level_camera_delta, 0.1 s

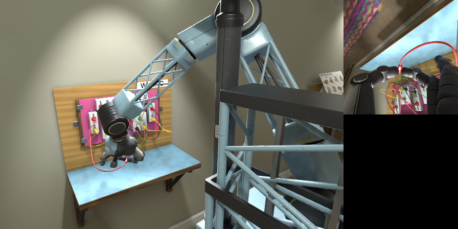R -191 449 856, -1 82 58, -98 -12 15, 4, tips 0 -17 158, 30 95 176, 0 11 161, -30 95 176. Base. Camera 1342, 0 29 96, 100 1 0

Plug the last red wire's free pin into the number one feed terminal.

R478473502499482494496t500513492i500499500m500480487r500499500 B500500500
